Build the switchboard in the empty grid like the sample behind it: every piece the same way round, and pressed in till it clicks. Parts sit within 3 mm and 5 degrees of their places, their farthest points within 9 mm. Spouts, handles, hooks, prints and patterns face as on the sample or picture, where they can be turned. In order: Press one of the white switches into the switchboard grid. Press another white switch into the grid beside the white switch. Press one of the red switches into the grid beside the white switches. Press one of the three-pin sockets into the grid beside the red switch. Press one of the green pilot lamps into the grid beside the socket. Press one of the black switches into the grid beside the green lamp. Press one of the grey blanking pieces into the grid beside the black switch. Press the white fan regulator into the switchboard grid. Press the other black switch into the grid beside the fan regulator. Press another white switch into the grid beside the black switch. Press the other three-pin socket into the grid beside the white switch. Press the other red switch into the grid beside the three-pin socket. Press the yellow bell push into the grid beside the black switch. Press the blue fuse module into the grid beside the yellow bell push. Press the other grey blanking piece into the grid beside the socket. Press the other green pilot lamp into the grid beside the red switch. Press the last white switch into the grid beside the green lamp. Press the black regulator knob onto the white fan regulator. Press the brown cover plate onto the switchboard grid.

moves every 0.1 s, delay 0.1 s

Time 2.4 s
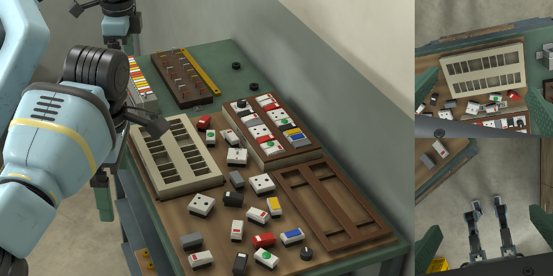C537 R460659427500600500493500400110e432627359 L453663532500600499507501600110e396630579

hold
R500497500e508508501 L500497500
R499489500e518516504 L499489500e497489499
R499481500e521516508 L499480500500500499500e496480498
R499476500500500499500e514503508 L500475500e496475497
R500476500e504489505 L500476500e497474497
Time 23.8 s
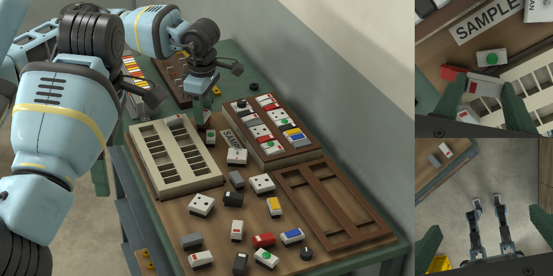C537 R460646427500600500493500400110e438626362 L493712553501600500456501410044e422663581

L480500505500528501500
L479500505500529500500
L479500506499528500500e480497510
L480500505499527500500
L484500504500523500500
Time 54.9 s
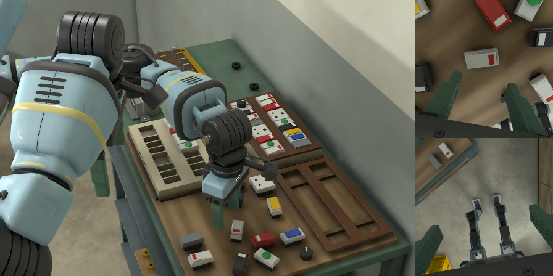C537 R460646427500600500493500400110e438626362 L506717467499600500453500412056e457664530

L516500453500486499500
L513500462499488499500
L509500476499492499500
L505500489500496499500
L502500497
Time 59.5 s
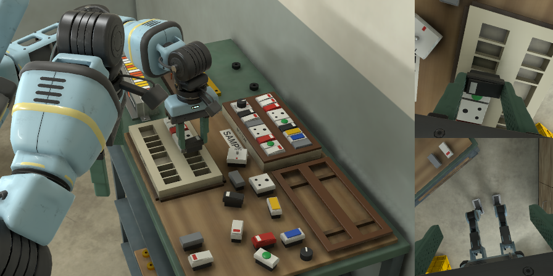C537 R460646427500600500493500400110e438626362 L488713528500600500407500464044e429662576

L499502504500501501500
L500501501
L500500500500500500500
hold
L500501500
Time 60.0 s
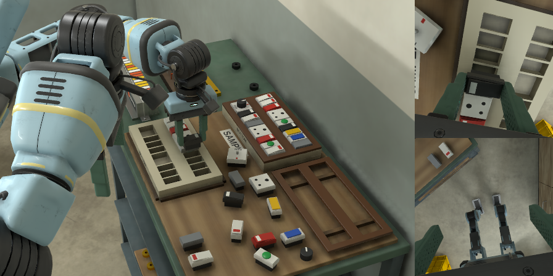C537 R460646427500600500493500400110e438626362 L487713530500600500406500466044e427663578

L500506500
L500511500
L500512500
L500510500
L500510500
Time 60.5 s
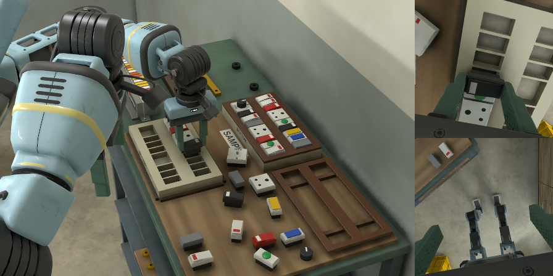C537 R460646427500600500493500400110e438626362 L487717530500600500406500466044e427664578

L500511500
L500512500
L500513500
L500513500
L500514500
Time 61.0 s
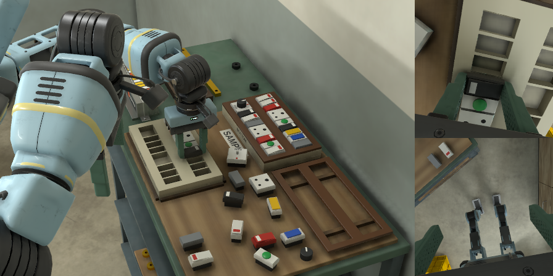C537 R460646427500600500493500400110e438626362 L487722530500600500406500466044e427666578

L500515500
L500517500
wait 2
L500508500
L500501500500500500512
L500500500
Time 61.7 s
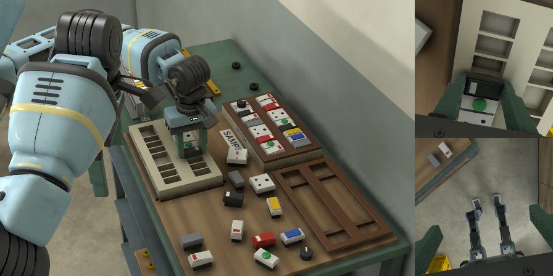C537 R460646427500600500493500400110e438626362 L487722530500600500406500466044e427666578

L500499500
hold
hold
hold
L501495500500501500500
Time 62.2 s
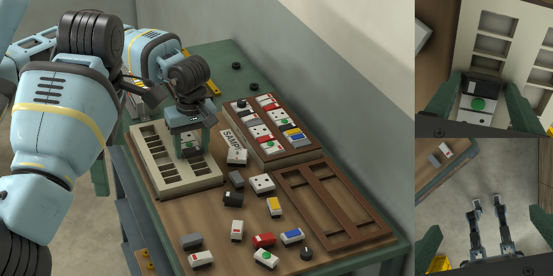C537 R460646427500600500493500400110e438626362 L487722530500600500406500466056e427666578

L501491499500502500500
L504487496500508500500
L508487493500515500500e507493495
L513492489499521500500e513494490
L516497488500526500500
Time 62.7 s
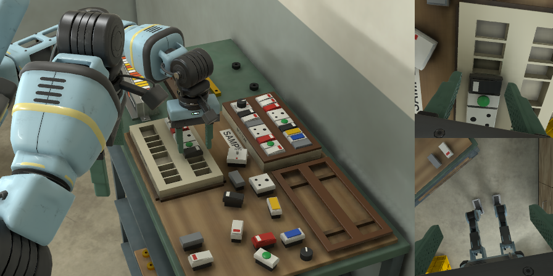C537 R460646427500600500493500400110e438626362 L490717528500600500402500481056e428664577

L516500487500528500500
L516500487500528500500
L516501487500528500500
L517500487500529499500
L517500487500529499500
